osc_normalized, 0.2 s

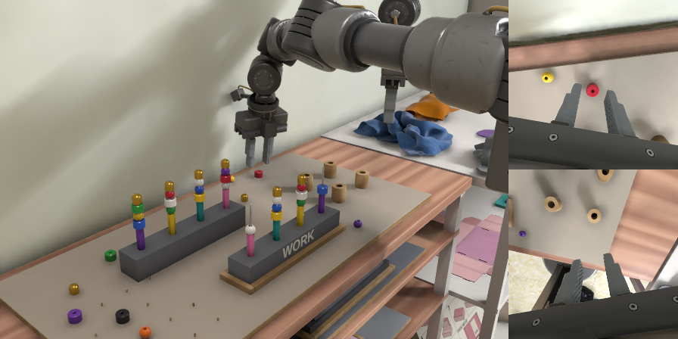R 421 -100 187, 0 1 -100, 46 -89 -1, 29. L 677 21 54, 13 -4 -99, -35 -94 0, 33. Base. Camera -70 906 521, 60 -70 -39, -76 -65 0

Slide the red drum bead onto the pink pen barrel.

[0.000, 0.000, 0.000, 0.000, 0.000, 0.000, 0.47, 0.000, -0.002, -0.021, 0.000, 0.000, 0.000, 0.40, 0.000, 0.000, 0.000]
